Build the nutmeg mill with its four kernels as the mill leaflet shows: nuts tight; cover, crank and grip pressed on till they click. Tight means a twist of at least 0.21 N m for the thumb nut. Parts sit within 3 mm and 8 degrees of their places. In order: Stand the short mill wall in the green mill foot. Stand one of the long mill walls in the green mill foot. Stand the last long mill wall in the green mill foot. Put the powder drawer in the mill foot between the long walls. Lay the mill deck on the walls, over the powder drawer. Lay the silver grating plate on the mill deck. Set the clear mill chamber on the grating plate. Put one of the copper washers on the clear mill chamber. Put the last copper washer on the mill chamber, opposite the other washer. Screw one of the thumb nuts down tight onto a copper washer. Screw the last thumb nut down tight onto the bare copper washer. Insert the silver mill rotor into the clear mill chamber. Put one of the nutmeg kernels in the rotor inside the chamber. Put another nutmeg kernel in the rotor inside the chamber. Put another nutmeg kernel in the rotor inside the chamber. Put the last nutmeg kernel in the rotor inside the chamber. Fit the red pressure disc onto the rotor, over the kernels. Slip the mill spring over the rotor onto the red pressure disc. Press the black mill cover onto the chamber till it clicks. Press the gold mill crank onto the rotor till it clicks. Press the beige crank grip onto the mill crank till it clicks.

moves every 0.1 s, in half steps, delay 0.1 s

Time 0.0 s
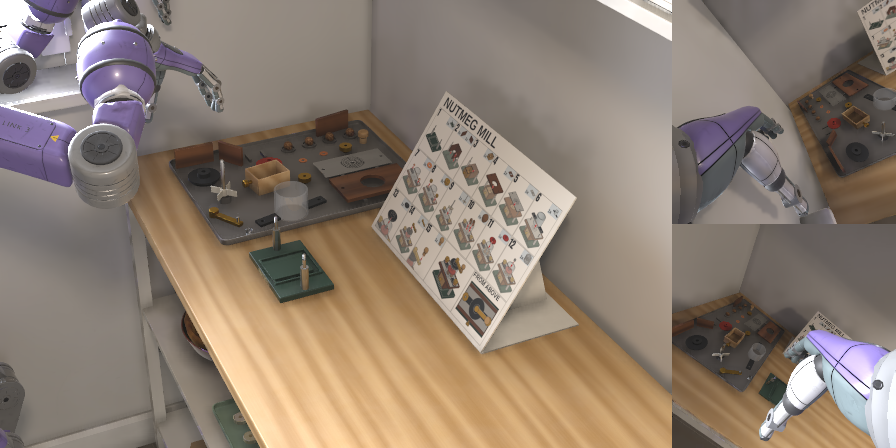C533 R436706660500600500587500549096t515488623i521606624m504606625r487607622e421688579 L404705755500600500413500451096t515512623i521394624m504394625r487393622e341717733

hold
B501499497
B503496489
B506491479
B510486468
B513482459
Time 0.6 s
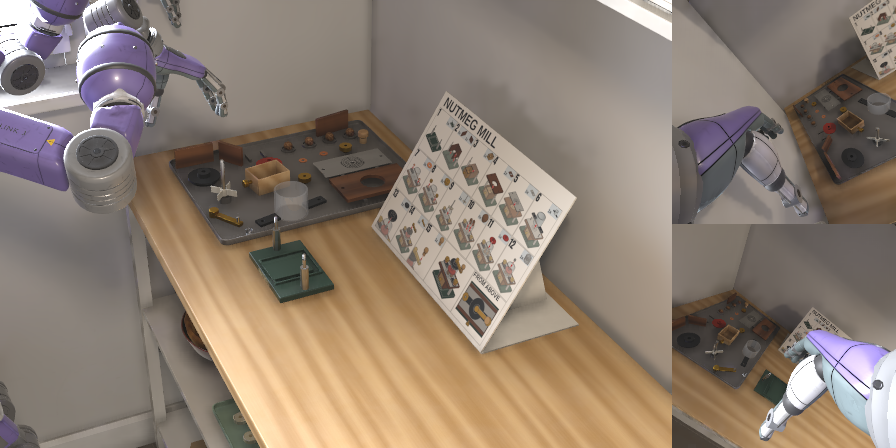C533 R439706654500600500589500545096t515488623i521606624m504606625r487607622e421688575 L411705750500600500411500455096t515512623i521394624m504394625r487393622e346717731

B516479449
B518475440
B519472434
B520470430
B521468426
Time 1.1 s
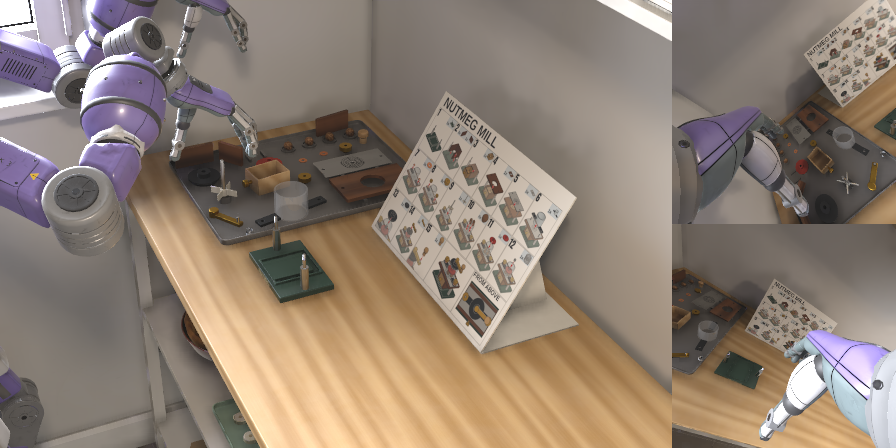C533 R456706615500600500597500523096t515488623i521606624m504606625r487607622e418688542 L452705715500600500403500478096t515512623i521394624m504394625r487393622e385716712

B522466421
B522467421
B523467421
B522467424
B521468426
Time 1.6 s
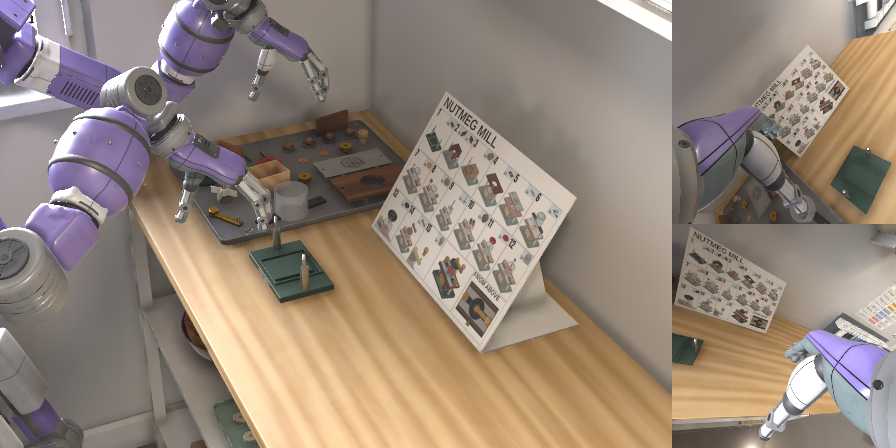C533 R462706564500600500600500493096t515488623i521606624m504606625r487607622e404688505 L487705661500600500400500507096t515512623i521394624m504394625r487393622e422716677

B520471430
B519473435
B516476444
B514479451
B512484461
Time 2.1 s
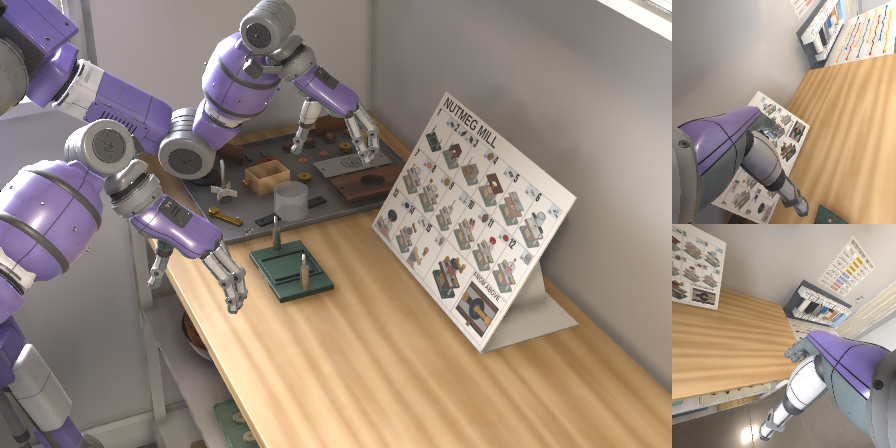C533 R456706524500600500595500470096t515488623i521606624m504606625r487607622e386688480 L503705613500600500405500530096t515512623i521394624m504394625r487393622e443716644

B509489472
B505493483
B502497492
hold
hold
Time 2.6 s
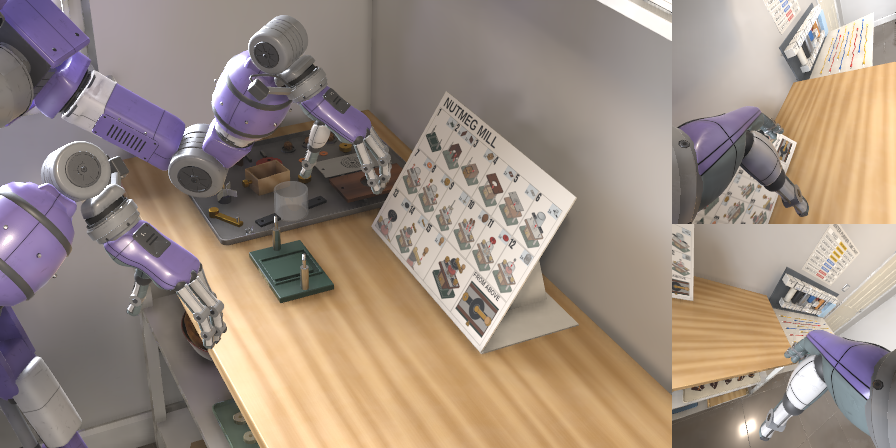C533 R452706515500600500593500464096t515488623i521606624m504606625r487607622e380688475 L505705600500600500407500536096t515512623i521394624m504394625r487393622e447716634

hold
hold
hold
hold
hold
hold
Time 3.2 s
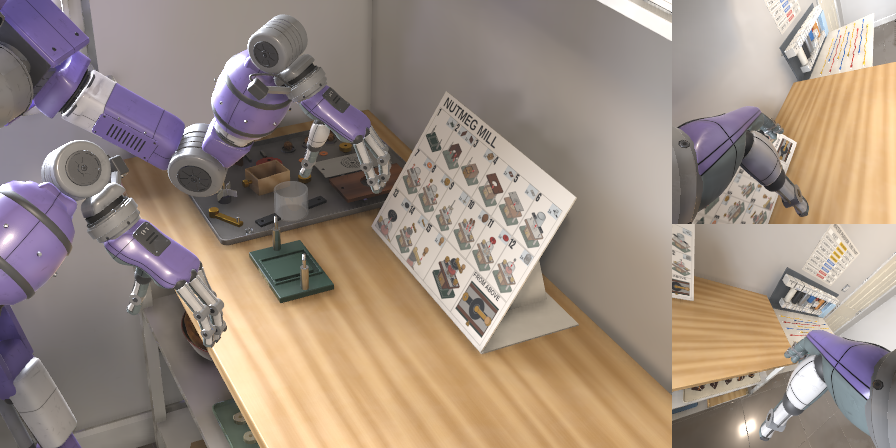C533 R452706515500600500593500465096t515488623i521606624m504606625r487607622e380688475 L505705600500600500407500536096t515512623i521394624m504394625r487393622e447717634

Li499500500m500505500r500501500
Li497500500m500529496r500518501
Li496500500m501553477r501547490
Li495500500m502551460r502562461
Lm502529456r502542450
Lr502516459
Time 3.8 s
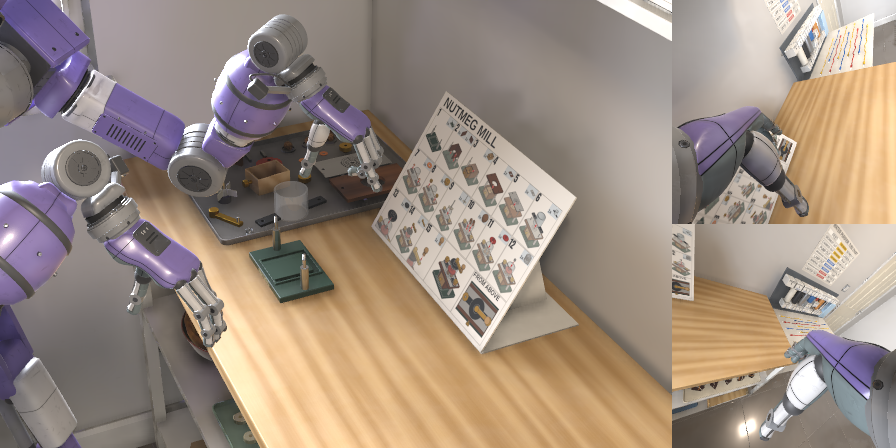C533 R452706515500600500593500465096t515488623i521606624m504606625r487607622e380688475 L505705600500600500407500536076t515512623i517395624m505447602r488444608e447717634

Lm500501490r501502481
Lm500501497
Lr500500498
hold
hold
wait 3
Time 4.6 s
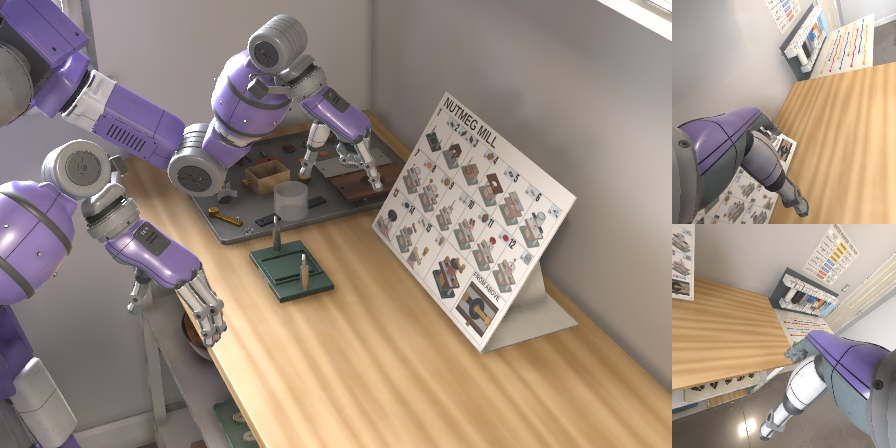C533 R452706515500600500593500465096t515488623i521606624m504606625r487607622e380688475 L505705600500600500407500536072t515512623i515395624m506457574r490460566e447717634

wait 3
L490510525t500496501i500510502
L478520555502502500500t500490502e481522550
L468528580504504499500t500489501i500508501e469528584
L462534598503504497500t500494500i500505500e458522622
L458540607504502499500t500497500i500504500e442510650
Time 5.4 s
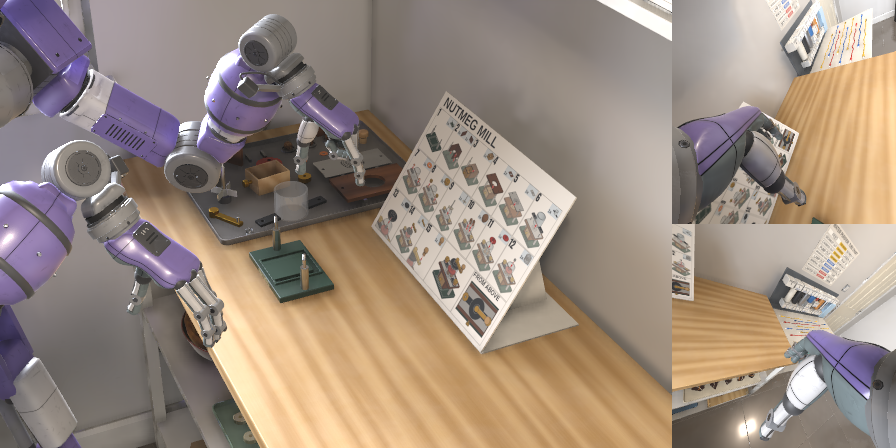C533 R452706515500600500593500465096t515488623i521606624m504606625r487607622e380688475 L498711616502600502407501538055t515501625i515406626m506457574r490460566e441722652

L456540607504502499500t500498500i500501500e426492660
L456538607504504499500t500491501i500508501m500500499r500500499e409474658
L456540605t500499500i500501500m500499500r500500499e400476629
L457538603502504500500t500497500i500504500m500499500
L458538605504504499500t500488500i501512500m500500498r500500498
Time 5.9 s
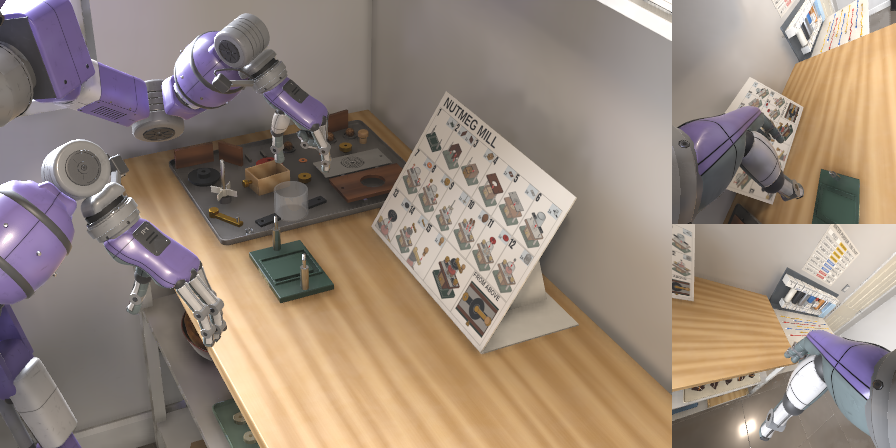C533 R452706515500600500594500465096t515488623i521606624m504606625r487607622e380688475 L488721642503600505408501540048t515497625i515411626m506456574r490460566e421719684

L456540607506504499500t500499500i500501500m500501500r500500501
L456542607t500504499i500494499r500500501
L456542607504502501500
L457542609506504501500
L457542609506504501500t500501500
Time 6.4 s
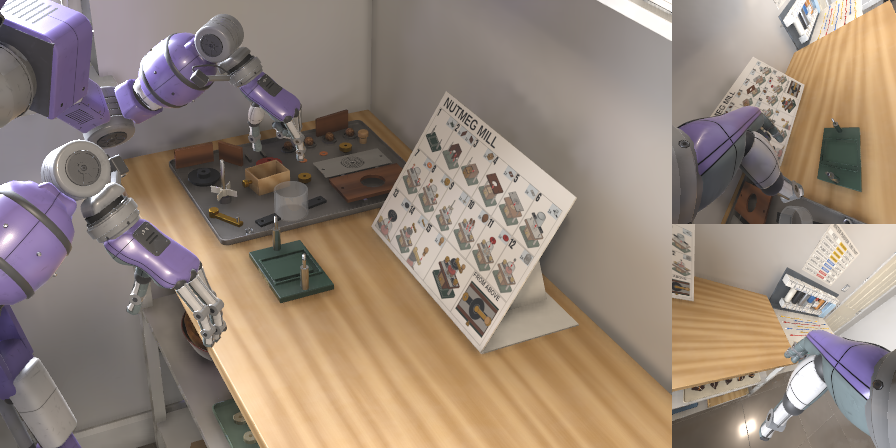C533 R452706515500600500593500465096t515488623i521606624m504606625r487607622e380688475 L475732675505599509410501544049t515497624i515410625m506457574r490460566e392726690

L458540605506502499500
L458542605506502499500
L458540605504502499500e460504495
L458540605504502499500e468500497
L458540605506504499500e472494503
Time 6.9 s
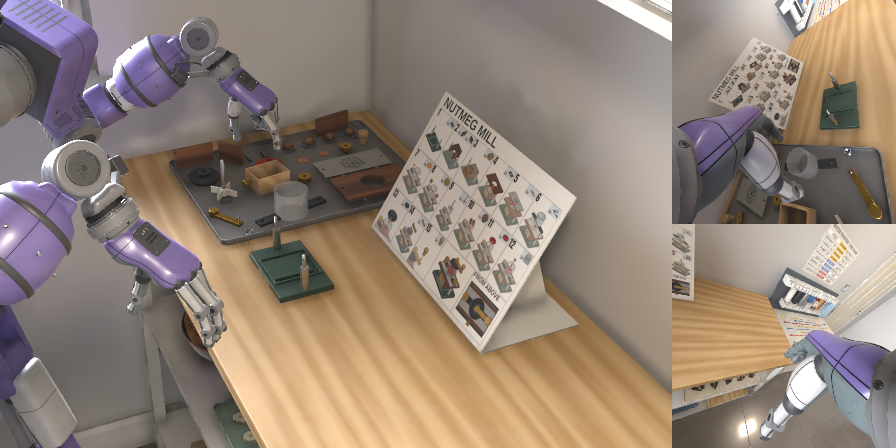C533 R452706515500600500593500465096t515488623i521606624m504606625r487607622e380688475 L463743704507599512411501546049t515497624i515409625m506457574r490460566e378728689

L456540607506504499500e477490508
L456540605504504499500
L458540605506502499500
L458538605506502499500
L459536601506502499500
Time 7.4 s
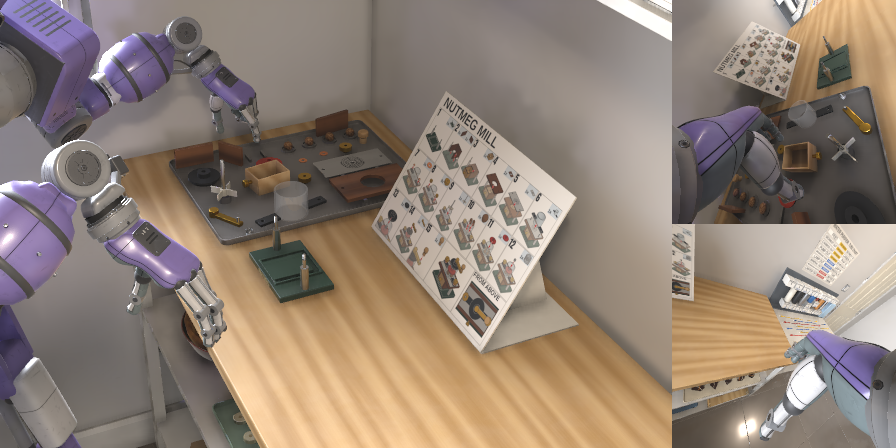C533 R452706515500600500593500465096t515488623i521606624m504606625r487607622e380688475 L452753730509598515413501549049t515497624i515409625m506457574r490460566e375725692

L465532591506502499500
L472526573
L479518550504502501500
L490510525
hold
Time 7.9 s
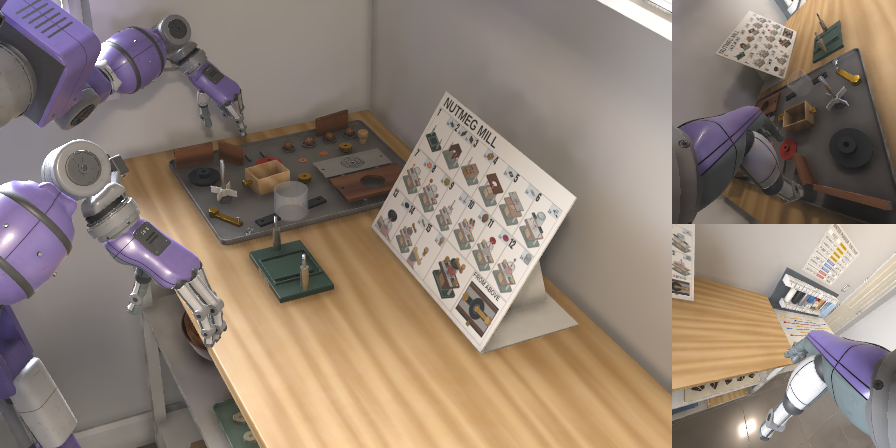C533 R452706515500600500593500465096t515488623i521606624m504606625r487607622e380688475 L444760750511598517414500551049t515497624i515409625m506457574r490460566e378718697

hold
L502500500500500500500
hold
hold
hold
L501520504
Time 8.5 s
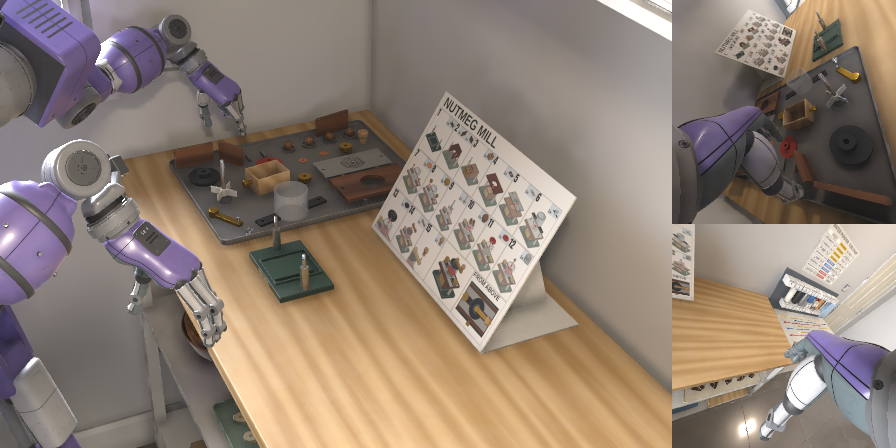C533 R452706515500600500593500465096t515488623i521606624m504606625r487607622e380688475 L444760750511598518414500551049t515497624i515409625m506457574r490460566e378718698

L502540510
L504538509
L503530503t500497500i500504500
L500526500t500491500i500510500
L500524500t500488500i500512500
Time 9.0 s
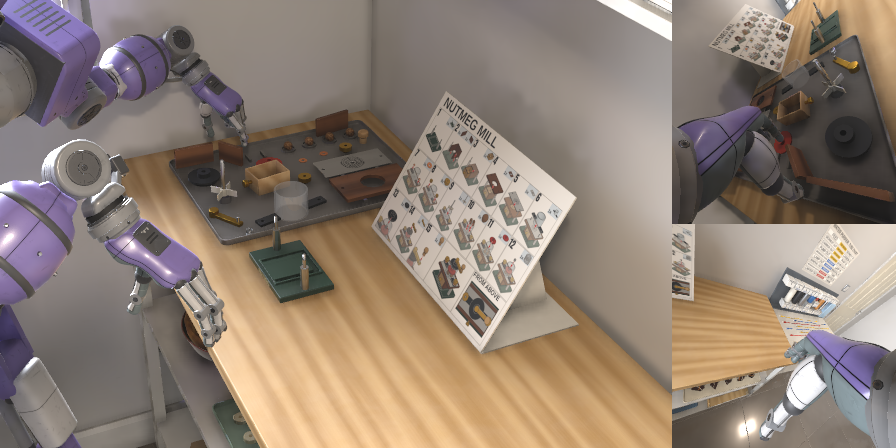C533 R452706515500600500593500465096t515488623i521606624m504606625r487607622e380688475 L445769751511598518414500551046t515495624i515412625m506457574r490460566e382718697

L503514497t500497500i500504500
L509504496t500494500i500507500m500500498r500500498
Lt501488499i501512499m500500497r500500497
Lt501486499i501514499m500500497r500500497
L500500500t501484498i501515498m500500497r500500497
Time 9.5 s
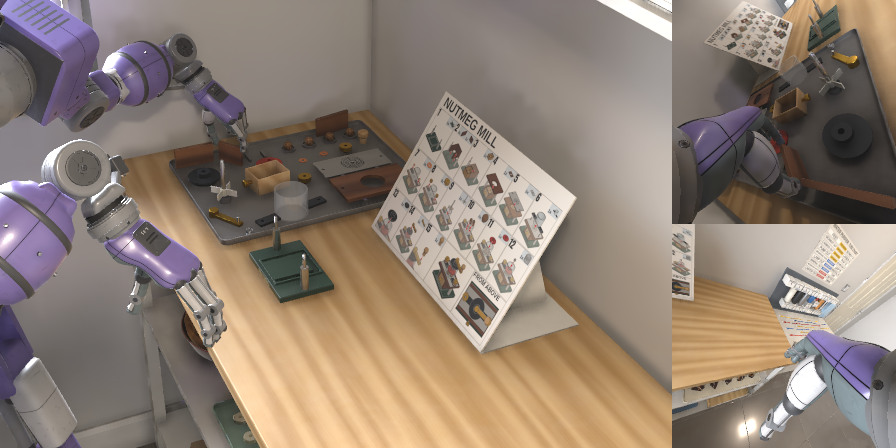C533 R452706515500600500593500465096t515488623i521606624m504606625r487607622e380688475 L446771751511598518414500551035t515489624i515420625m506457572r490460564e382719697

Lm500500497r500500497
Lm500500497r500500497
Lm500500497r500500497
hold
Lm500500497r500499498
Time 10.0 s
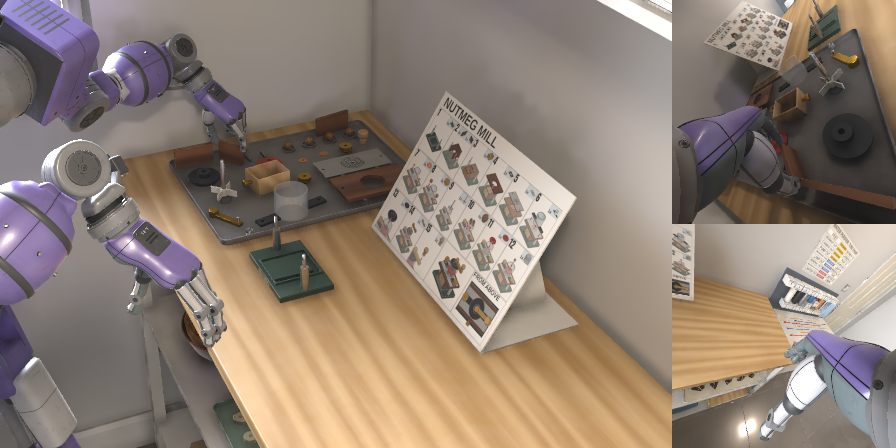C533 R452706515500600500593500465096t515488623i521606624m504606625r487607622e380688475 L446771751511598518414500551035t515488624i515420625m506457567r490460559e382719697

hold
hold
L500486500m500499498r500499499
L500472500
L500464500
L500464500m500499499r500499499
